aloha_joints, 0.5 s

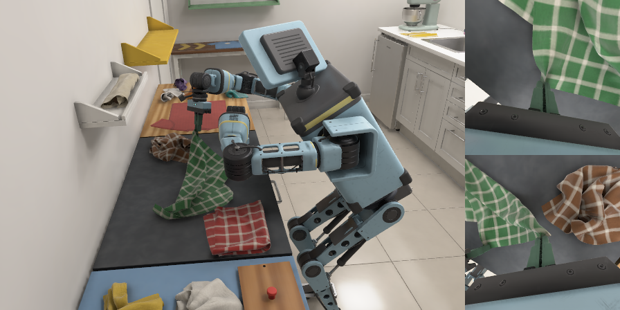R joints 124 50 -74 99 96 -91 10, 559 -235 937, 13 24 -96, 65 -76 -10, 2. L joints 120 4 -83 103 -96 95 -40, 410 -71 851, 5 -4 -100, 67 -74 7, 2. Torso joints 305. Base. Camera 478 1302 1600, -4 -88 -46, -100 6 -4
[2.089, 0.067, -1.447, 1.791, -1.669, 1.664, -0.700, 0.02, 2.165, 0.870, -1.286, 1.721, 1.678, -1.590, 0.174, 0.02, 0.305, 0.000, 0.000, 0.000]

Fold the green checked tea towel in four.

[2.174, 0.167, -1.331, 1.901, -1.605, 1.700, -0.780, 0.00, 2.227, 0.844, -1.248, 1.683, 1.716, -1.659, 0.258, 0.00, 0.305, 0.000, 0.000, 0.000]
